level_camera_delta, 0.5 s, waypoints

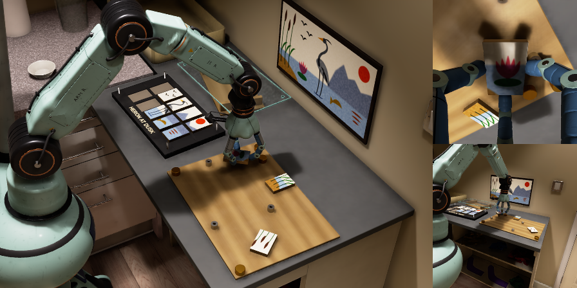R 69 1112 1281, 0 100 0, 67 0 74, 48, tips 0 -32 146, 29 17 146, -25 15 145. Base. Camera 1171, 0 64 77, 100 0 0

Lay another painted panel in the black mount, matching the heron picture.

R411481585503581501485t500506499i493492497m504499499 B500500500
